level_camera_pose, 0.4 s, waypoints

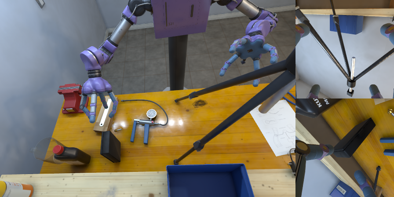R -314 659 348, 3 65 -76, 98 11 13, 70, tips 0 -45 179, 145 0 159, 0 45 179, -145 0 159. L 342 568 487, -48 1 -87, 60 73 -32, 188, tips 0 104 178, 103 0 179, 0 -104 179, -104 0 179. Camera 895, -11 84 54, 99 14 0
R421665337503565424598511513070t500500500i500500500m500500500r500500500 L586642372452501413560573468188t500500500i500500500m500500500r500500500

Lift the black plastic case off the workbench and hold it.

R418667337504583445600500508070i502500498r498500498 L578632372447509415531594490188
